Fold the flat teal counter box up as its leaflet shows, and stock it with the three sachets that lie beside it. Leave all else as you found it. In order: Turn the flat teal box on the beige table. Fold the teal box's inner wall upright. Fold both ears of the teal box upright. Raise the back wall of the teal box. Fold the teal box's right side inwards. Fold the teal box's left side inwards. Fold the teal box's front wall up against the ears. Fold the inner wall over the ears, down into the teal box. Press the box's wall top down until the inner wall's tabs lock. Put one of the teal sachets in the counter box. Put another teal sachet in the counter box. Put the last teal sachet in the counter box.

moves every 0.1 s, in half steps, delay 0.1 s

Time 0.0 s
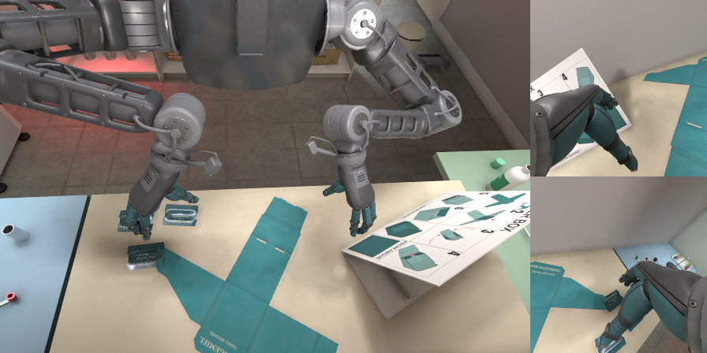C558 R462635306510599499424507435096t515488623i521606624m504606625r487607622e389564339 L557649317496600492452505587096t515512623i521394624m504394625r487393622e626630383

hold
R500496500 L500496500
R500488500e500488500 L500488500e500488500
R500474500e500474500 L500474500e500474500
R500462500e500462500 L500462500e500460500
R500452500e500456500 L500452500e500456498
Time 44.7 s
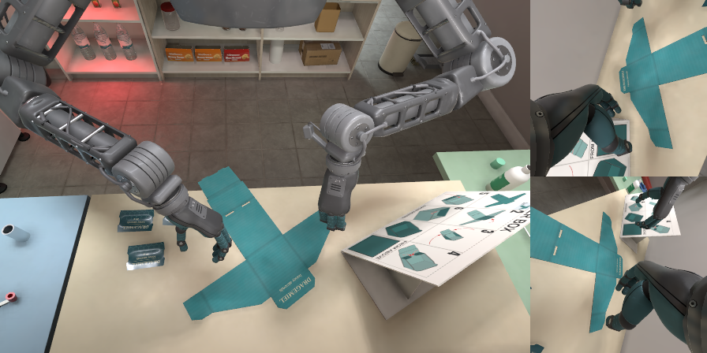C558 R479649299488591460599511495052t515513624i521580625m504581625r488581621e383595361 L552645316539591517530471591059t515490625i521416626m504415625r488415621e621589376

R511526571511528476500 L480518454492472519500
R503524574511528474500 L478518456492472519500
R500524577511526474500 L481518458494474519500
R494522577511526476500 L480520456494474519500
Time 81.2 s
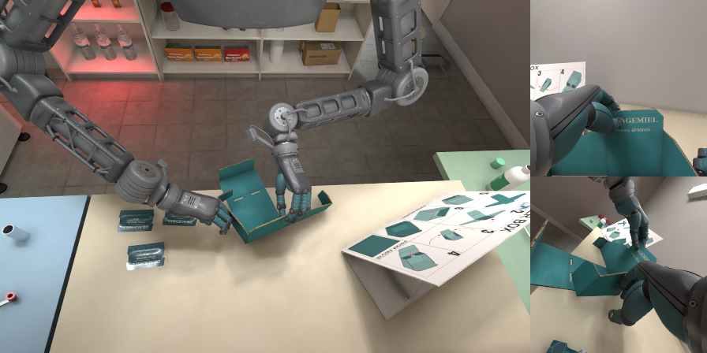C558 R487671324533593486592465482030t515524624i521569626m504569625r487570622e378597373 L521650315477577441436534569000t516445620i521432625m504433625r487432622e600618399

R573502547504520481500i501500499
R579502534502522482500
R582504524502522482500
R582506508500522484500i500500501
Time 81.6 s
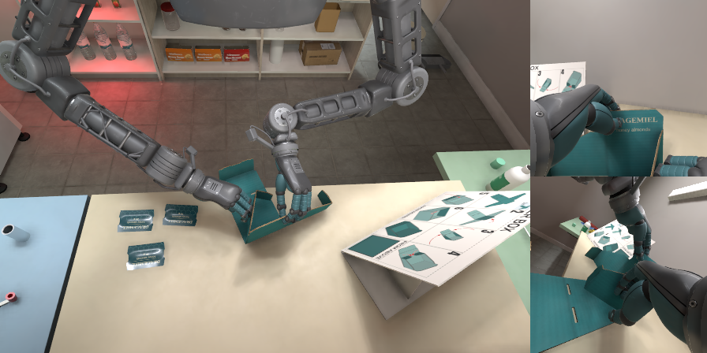C558 R502671329541589483584455469030t515524624i522569625m504568625r487570622e386609384 L521650315477577441436534569000t516445620i521432625m504433625r487432622e600618399

R574504495500522484500
R548502494m500502500
R512502500
R465500509499498508500 Lt496499500i500508498
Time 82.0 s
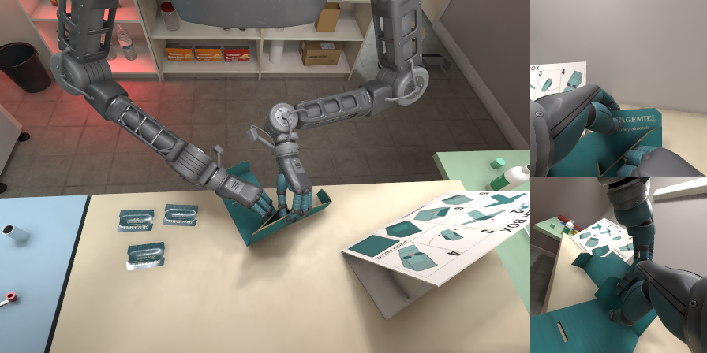C558 R512671328546586479577449461030t515524624i522569626m504568625r487569621e397618393 L522650315477577441436534569000t516444619i521431625m504434625r487433622e600618399

R432496517500496516500r500501500
R411486511501490522500
R409476495499486522500m500501501
R418458472499482520500e430432444
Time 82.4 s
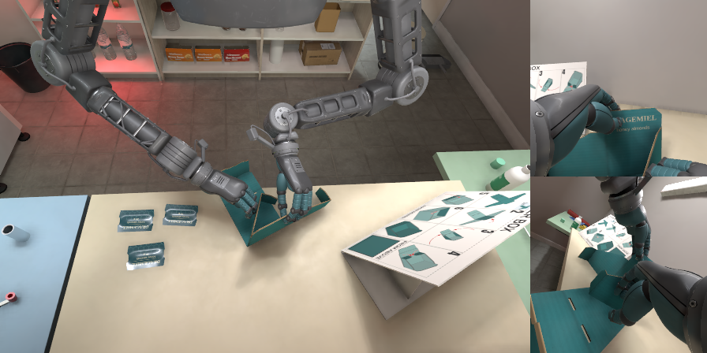C558 R496669330536591481585460466030t515524624i521569626m504570625r487570621e384610392 L522650315477577441436534569000t517444620i521432625m504434625r487433622e600618399

R435448466502482518500
R463444466511496505500m500499500
R489448473517514490500
R509450479520526481500
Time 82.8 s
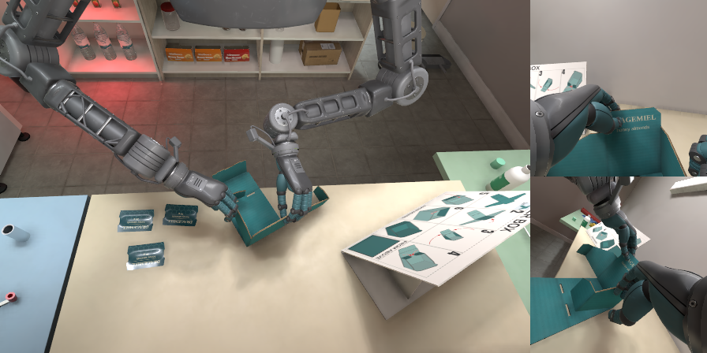C558 R487657323534593488586464464030t515524624i521569626m504570626r487570621e377601384 L522650315477577441436534569000t517444620i521431625m504434625r487434621e600618399

R519450477520528481500
R529452476520526481500
R533456476520526481500
R537462475520528481500
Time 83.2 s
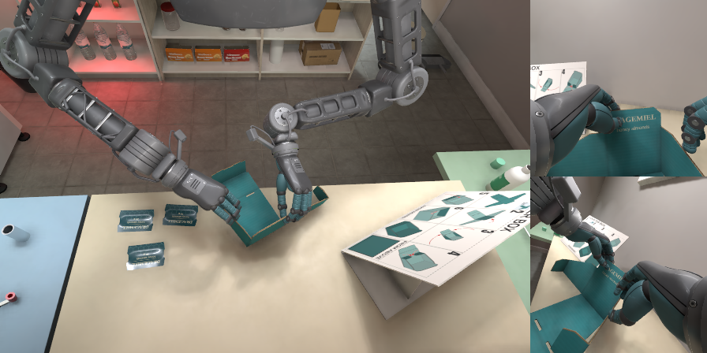C558 R494647318544590494572461443030t515524624i521569626m504569626r487570621e382606387 L522650315477577441436534569000t517444620i521431625m504434625r487434621e600618399

R539468475520528481500
R545474474522526481500
R549476472520526481500
R551476471520528481500
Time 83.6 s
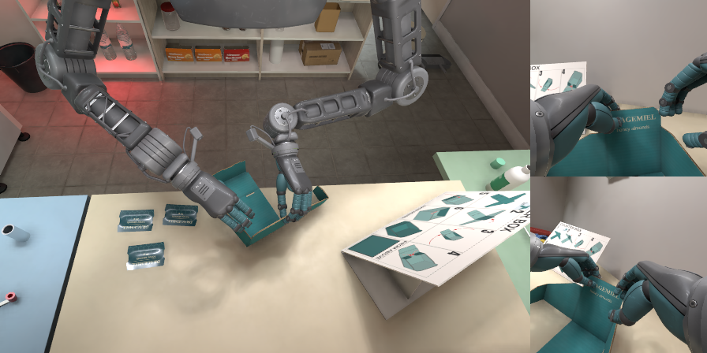C558 R504641312555584497554462425030t515524624i521569626m504569626r487570621e395617391 L522650315477577441436534569000t517444620i521431625m504434625r487434621e600618399

R549478474520526483500
R542484479516522486500
R530486482513518488500
R517494494
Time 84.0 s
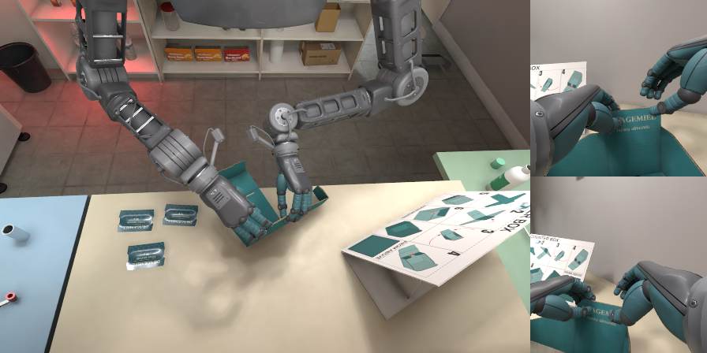C558 R512637307562578498539467414030t515524624i521569626m504569626r487570621e410624394 L522650315477577441436534569000t517444620i521431625m504434625r487434621e600618399

R506498499502504498500
hold
hold
R493514505500496500500t500505500i500494500m500494500r500495500 L492512515
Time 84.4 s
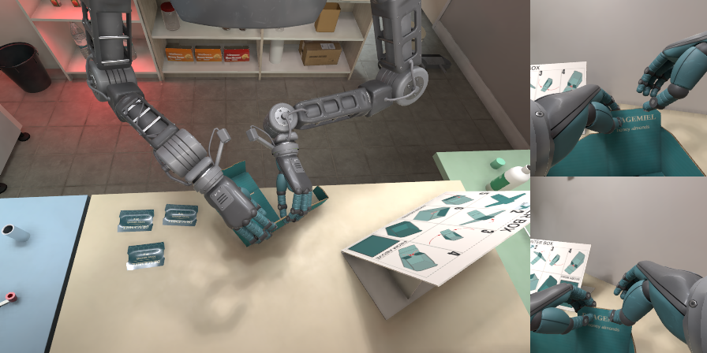C558 R512637307563578498538467413030t515524624i521569626m504569626r487570621e412625394 L522650315477577441436534569000t517444620i521431625m504434625r487434621e600618399

R489530507500494500500 L485512524
R489546507t500505500i500493499m500494499r500495500 L487512522
R497550506t500504500i500494499m500494499r500495500 L494514513t495499499m501510496r501506498
R498542502t500504500i500495500m500494500r500495500
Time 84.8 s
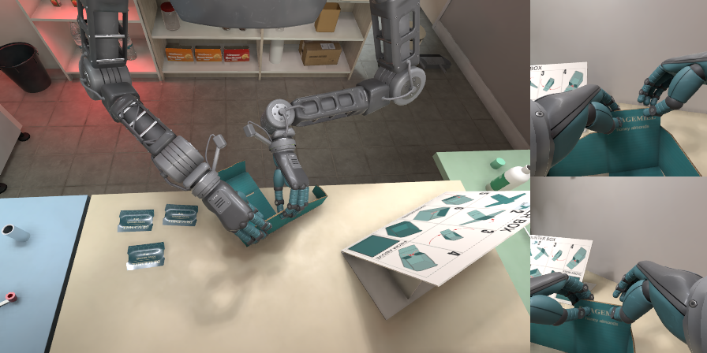C558 R511645308563578499540467415016t515530624i521560625m504562625r487563622e408624394 L520650318477577440436534569000t517445620i522432625m504434625r487434621e599618400

R498530502t500504500i500496500r500495500
R498516502t500504500i500496500m500495500r500495500
Rt500504500i500495500m500495500r500495500
Rt499500500i500496500m500495500r500495500
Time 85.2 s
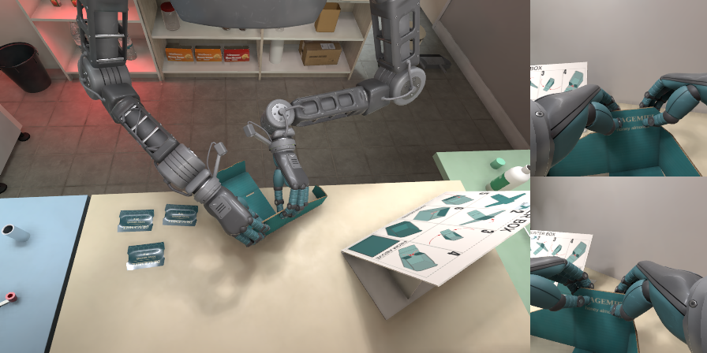C558 R511649308563578499540467415006t516534625i522555625m504555626r487557622e408624394 L520650318477577440436534569000t516446620i522433624m505434625r488434621e599619400

Ri499495500m500495500r500495500
Rt500506498i499498499m500499499r500494500
Rt501514496i499495497m500499498
R500506502t502521492i499492495m500498497
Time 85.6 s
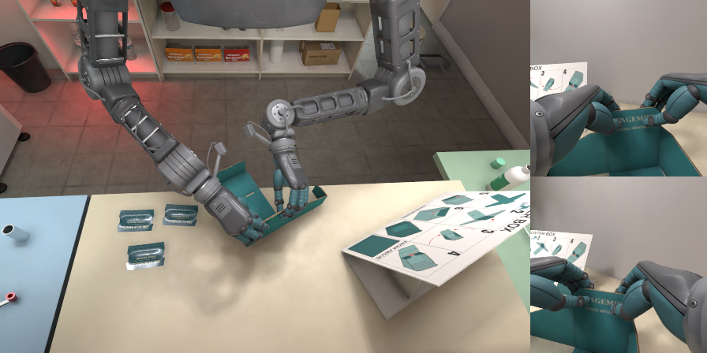C558 R511649308563578499540467415000t515536624i521552625m504551624r487550622e408624394 L520650318477577440436534569000t516446620i522433624m505434625r488434621e599619400

R500510500t502520492i499491496m500497498
R500512500i500490496m500496499r501496498
R498514500t501517494 Lt497497499m500509497
R498514500i500489495m501496498
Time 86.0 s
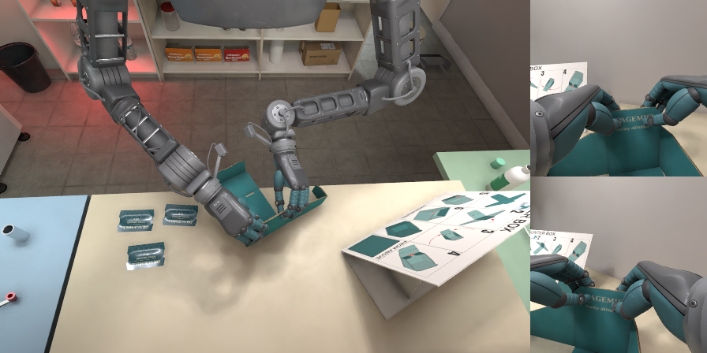C558 R511650308563578499540467415000t517538623i522552625m504551624r488550622e408623394 L520650317478577440436534569000t516446620i522432624m505434625r488434621e599618400

Rt499517494
Ri498489495
hold
L495512507t498498499i499505499m500507498r500504499
L500506502t499499500i500502500m500502500r500501500
L505498495t500501500i500499500m500499500r500499500
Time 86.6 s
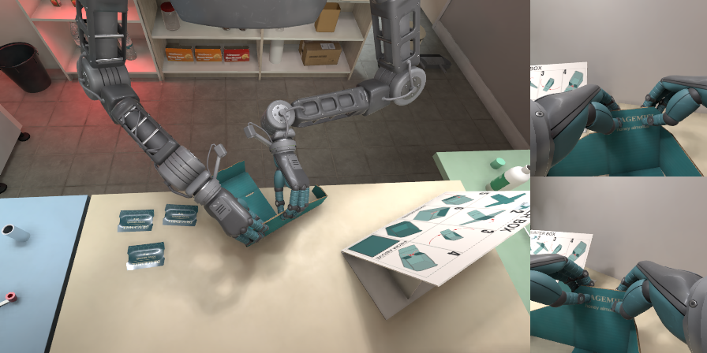C558 R511650308563578499540467415000t517539623i521553625m505551624r488550622e408623394 L520650317477577441436534569000t516445620i521431625m505434626r488433622e599618400

Rt498516494m500495497 L511494489t500504501i500497500m500497500r500497500
L515492488502500500500t499505500i500495500m500495499r500495500
Rt498514495i499486495m500494497r501495498 L520488495501510492500t498523502i500492500m500493500r500492500
L525486507504520485500t498529501i500496500m500497500r500497500
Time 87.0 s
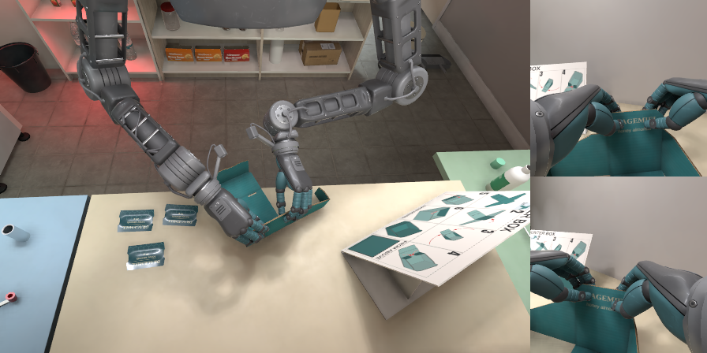C558 R511650308563578499540466415000t517540623i521554625m505552624r488550622e408624394 L522649316477578442437533570009t516452622i522427625m505430625r488429622e602617399

L528486515506528481500t499525501i500502500m499502500r500503500e560458494
L530486516505530479500t500509501i500506500r500504500e562452494
Rt497515494i499487494 L530486514505530477500t500500501i500506500e560450496
L530486514505530479500m500501500e555448501
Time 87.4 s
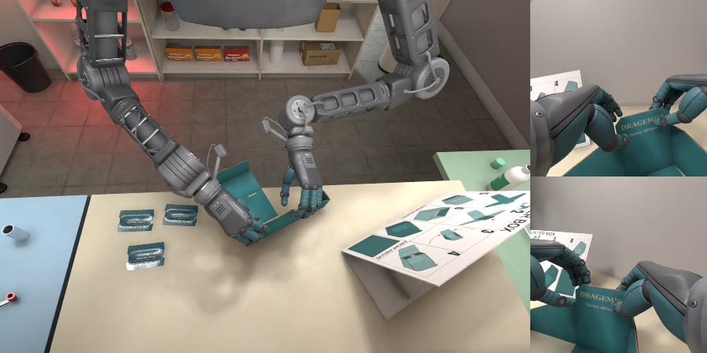C558 R511650308563578499540466415000t517539623i521553625m505551624r488549622e408623394 L529646319479584450459539583032t515477624i521430625m504430625r488430622e614608399

L530488514505530479500e553446501
L530490514505530479500e551446502
R499512504 L528494513505530479500e545446502
L528500513505530479500e541446505
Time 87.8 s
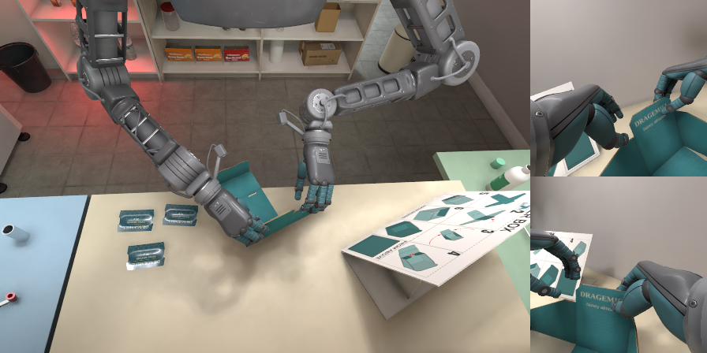C558 R511650308563578499540466415000t517540623i520553625m505551624r488549622e408623394 L535644321482588456481540589030t515476624i521431625m504430625r488430622e624597399

Rt496514494 L528504513505530479500e537446505
L530508510505530477500
L528510511505530479500
L528514511505530479500
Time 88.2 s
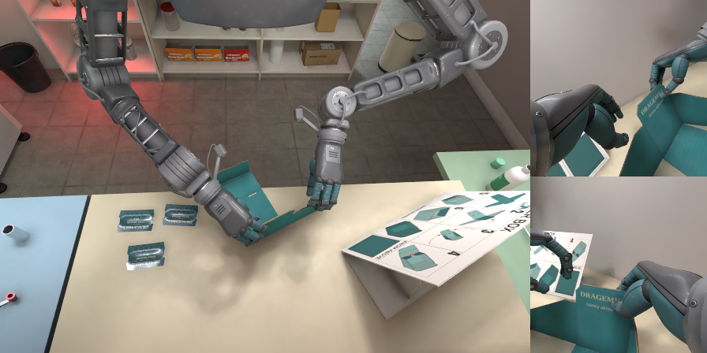C558 R511650308563578499540466415000t516539623i520553625m505551624r488549622e408623394 L541645324488592464510537592030t515476624i521431625m504430625r488430622e631586400

L527518509505530479500
L527522507505530479500
L525524509505530479500
L525524509505528477500
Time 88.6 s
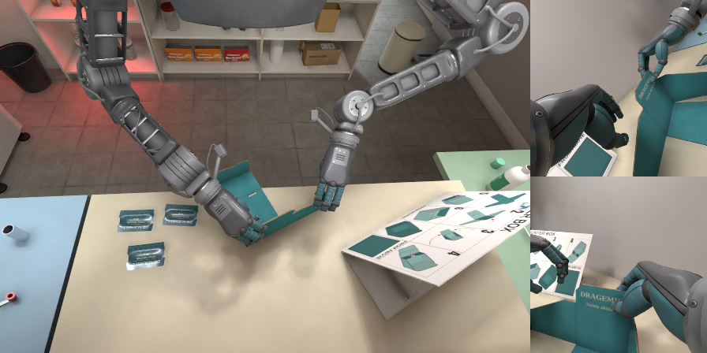C558 R511650308563578499540466415000t516539623i520553625m505551624r488549622e408623394 L547649326495595469534531589030t515476624i521431625m504430625r488430622e635579401

Rt495513495m500494497 L525524509505528477500
L525524509505530479500
L525522507506528481500
L521520507504524483500
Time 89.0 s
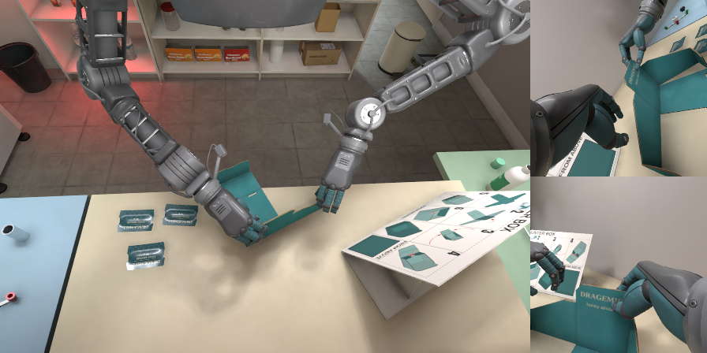C558 R511650308563578499540466415000t516539623i520553625m504551624r488549622e408623394 L553654327504596472556521580030t515476624i521431625m504430625r488430622e637574402

L511510505503514490500
L504504503
hold
hold
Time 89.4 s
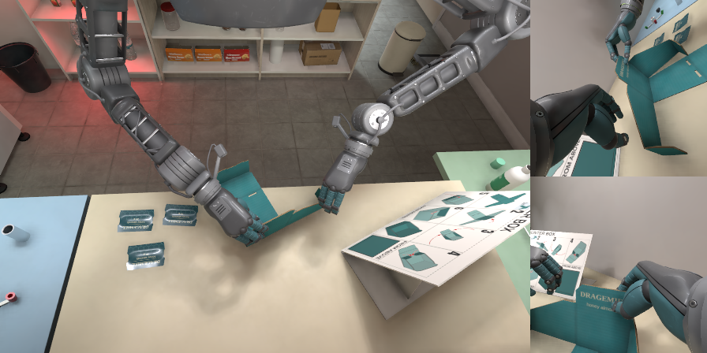C558 R511650308563578499540466415000t516539623i520553625m504551624r488549622e408623394 L555656328507596473562517577030t515476624i521431625m504430625r488430622e637573401

hold
hold
L498502502
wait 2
Rt494513495i500488495m501494496 L500500502
hold
L500502502
R499514504 L502516500500502500500
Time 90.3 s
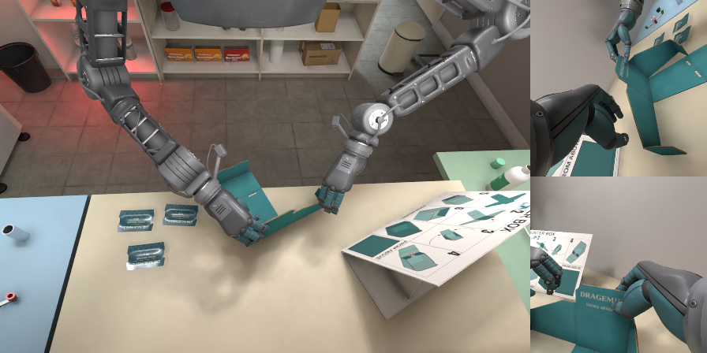C558 R511650308563578499540466415000t516539623i522553625m505551624r488549621e408623394 L554656328507596473561517577030t515476624i521431625m504430625r488430622e637573401

R499514506 L502530498500504500500
L501544494500504500500
L501552494500504500500
L503554494500504500500
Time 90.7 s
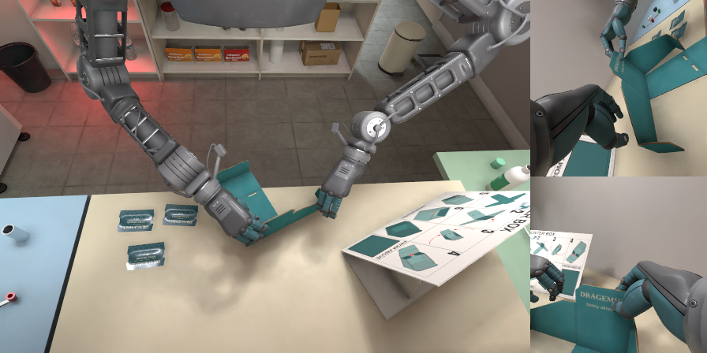C558 R511650308563577499540466415000t516539623i522553625m505551624r488549621e408623394 L555665327506596473564517575030t515476624i521431625m504430625r488430622e635577400

L502548500e491520489
L492532529502494502500e495516505
Ri498489496r501495497 L478512561505484505500e497516521
L462502579505478507500
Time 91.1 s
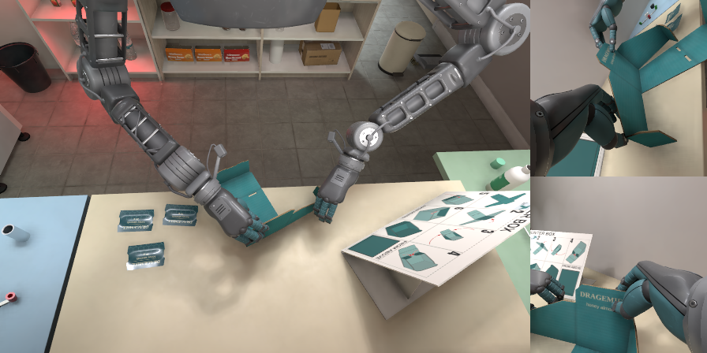C558 R511650308563577499540466415000t516539623i521553625m505551624r488549621e408623394 L552671334505597475558517579030t515476624i521431625m504430625r488430622e634581401

L451500575503476506500
Ri500488495r500496498 L438500564501476508500i500500501
L426500554497476510500
L418502541493478511500
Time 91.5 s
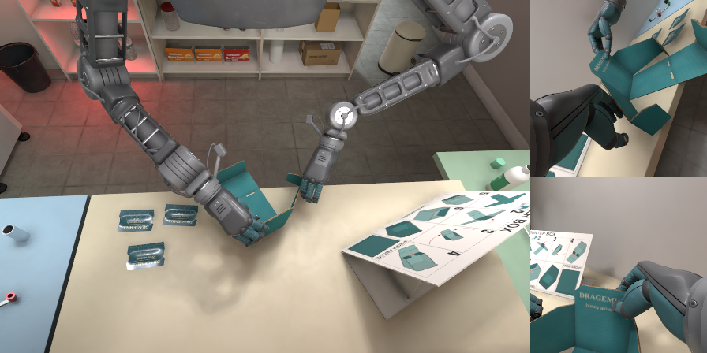C558 R511650308563577499540467415000t516539623i522553625m505551624r487549621e407623394 L541671345504597476545520587030t515476624i521430626m504430625r488430622e630590405

Ri498490496 L415502529489478511500e444576507
R499514504 L413502513487478512500e434578504
L411502499485478512500e426580501
Ri500489495r501495497 L413504485485478512500
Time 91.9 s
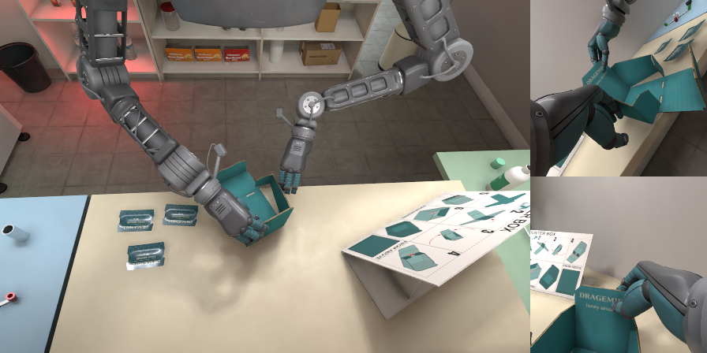C558 R511650308563577499540467415000t516539623i520553625m505551624r487550621e407623394 L524671347500595468528530591030t515476624i521431626m504430625r488430622e617606406

L418504470485478512500
L426504455485478510500
L440502455487478508500
L479496497500484500500
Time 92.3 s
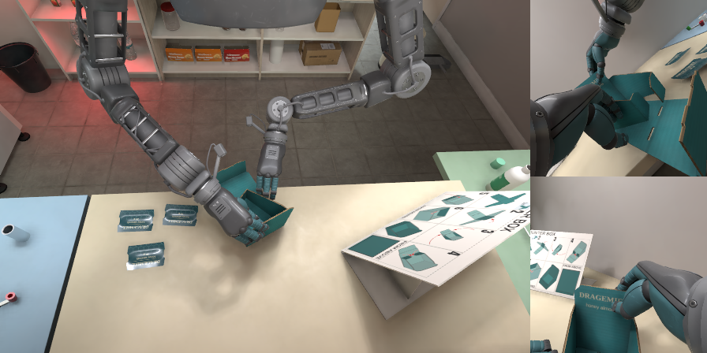C558 R511650308563577499540467415000t516539623i522553625m505551624r487550621e407623394 L509671339499591459511541590030t515476624i521431626m504431625r488430622e600619406

L521486542513494492500i500499499e514492512
L549462556517506490500
L555442539515516490500i500499500
L544440517510524487500
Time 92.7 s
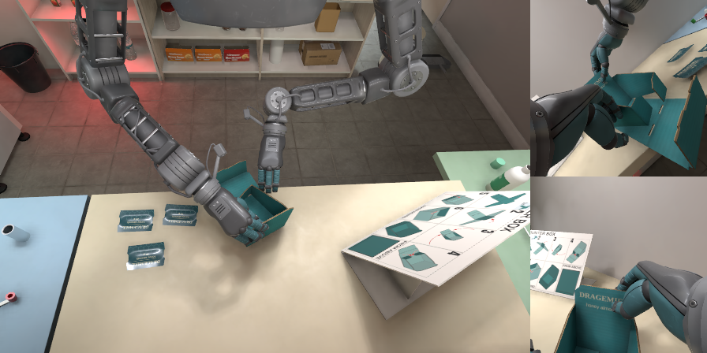C558 R511650308563577499540466415000t516539623i522553625m505551624r487550621e407623394 L517663348504595468517531594030t515476624i521431625m504431625r488430622e607614408

L528452498508528483500
L512460486505532479500i500499500
L508464481505532479500
L507468479505532477500e520474455
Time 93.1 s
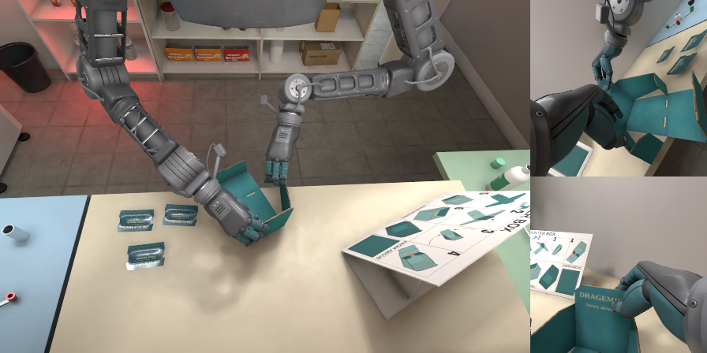C558 R511650308563577499540466415000t516539623i522553625m505551624r487549621e407623394 L520656346510595470538524589030t515476624i521430625m504431625r488430622e615608403

L507472477505532477500i500501500
L505478473505534479500
L504486469505532479500
L506492467504530481500
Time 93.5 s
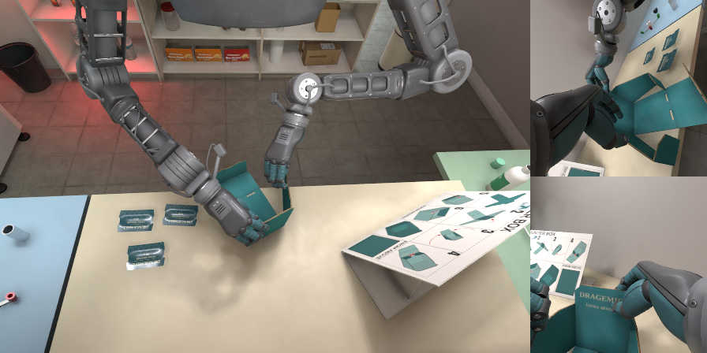C558 R511650308563577499540466415000t516539623i522553625m505551624r487549621e407623394 L522651339519593470563512577030t515476624i521431625m504431625r488430622e618603394

L504496467504528483500
L503500479503518490500
hold
R499514504
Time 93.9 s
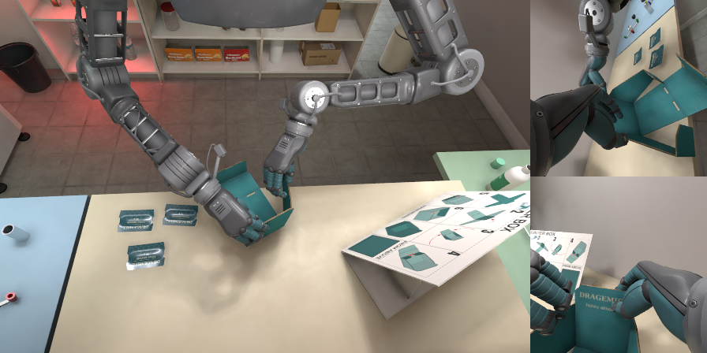C558 R511650308563577499540466415000t516539623i522553625m505551624r487549621e407623394 L522650335521593469571507570030t515476624i521431625m504431625r488430622e619600389

hold
L504500501500500500500
R499514504 L516500502500508500500
R497514506 L526498501500516500500
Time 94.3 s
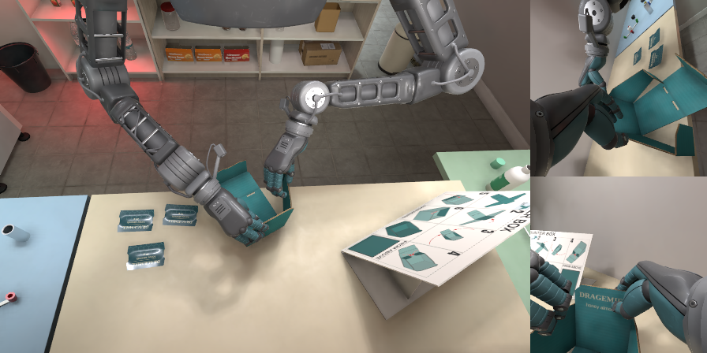C558 R511650308563577499540467415000t516539623i522553625m505551624r487549621e407623394 L524650336520593468574507567030t515476624i521431625m504431625r488430622e620598390

Rm499493496r502494497 L522498501500514500500
hold
hold
hold
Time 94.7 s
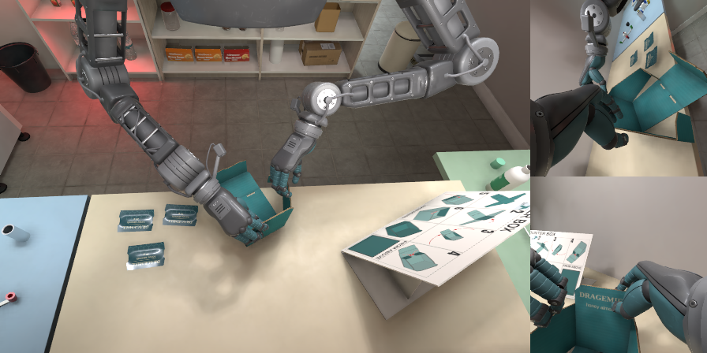C558 R511650309563577499540466415000t516539623i522553625m503551623r488550621e407623394 L526650336519593467577507564030t515476624i521431625m504431625r488430622e624594391

L500524500t500496500i500504500m500505500r500505500
L500546502
L500556502t500496500i500505500m500505500r500505500
L498548502t500496500i500505500m500505500r500505500
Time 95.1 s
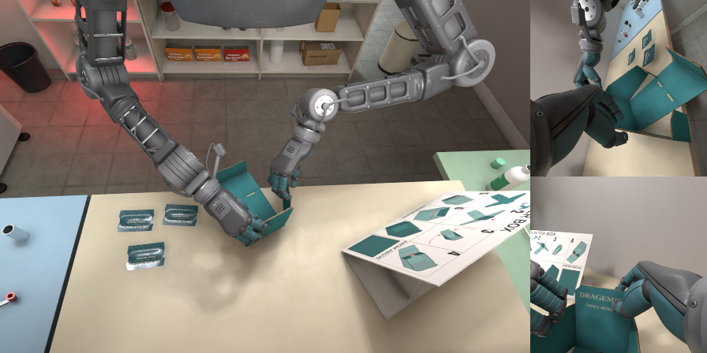C558 R511650309563577499540466415000t516539623i522553625m503551623r488550621e407623394 L526657335518592466577508564021t514472624i521436625m504436625r487439620e622596392

L496540499i500504500m500505500r500503501
Ri498489495r500495497 L492538497t502495500i500505500m500505500e486514488
L489536489i500505500m500505500r500499503
L485528480i500505500m500505500r500503501
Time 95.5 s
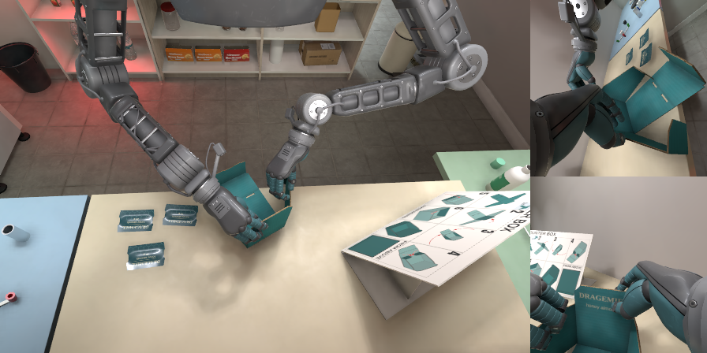C558 R510650309563577499540466415000t515539623i522552625m503551623r487550621e407623394 L522659335519592467577507564014t509472624i521442625m504443625r487441622e620599390

L489524479502500500500i500505500m500505500r500505500
L492524481i500505500m500505500r500505500
R501514508 Lt504497501i500505500m500504500r500505500
R500514512 L506526485m500503500
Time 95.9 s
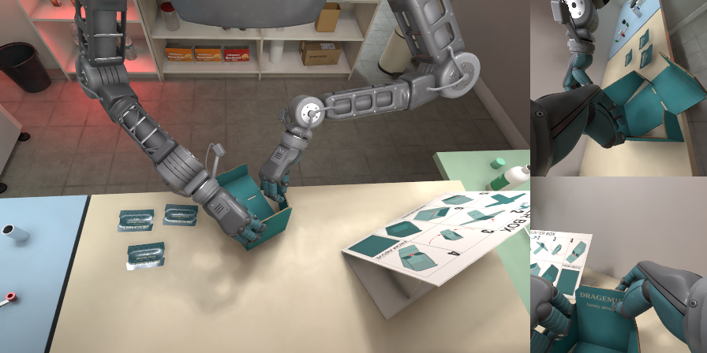C558 R510650308563577499540466415000t515539623i522553625m503552623r487551621e407623394 L520659334520593468577506564010t511473624i521448626m504449625r487448622e617601388

R500514514 L508530487t504493500
R498512516t496512495m502491495r502493497 L509534489t504495500
R496512517 L511538489t505489498i500505498m500502499
R496510519 L511542489t506481495i499509496m500504497
